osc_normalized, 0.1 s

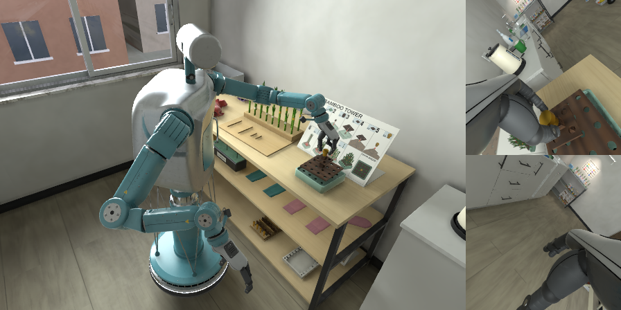R 323 -502 58, -1 -1 -100, 82 -58 0, 96, tips 15 -12 123, 21 106 124, 4 106 125. L 650 104 162, -1 1 -100, -83 56 1, 18, tips 16 -24 125, 15 -68 125, 7 -45 62. Base. Camera 372 -1024 879, -10 81 -57, 99 14 2

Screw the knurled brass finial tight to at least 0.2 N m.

[0.000, 0.000, 0.000, 0.000, 0.000, 0.000, -1.00, 0.000, 0.000, 0.000, 0.000, 0.000, 0.000, 0.000, 0.000, 0.000, 0.000, 0.002, 0.000, -0.002, -0.004, 0.304, 0.62, 0.000, 0.000, 0.000, 0.000, -0.006, 0.000, 0.000, 0.006, 0.019, 0.000, 0.000, 0.000]
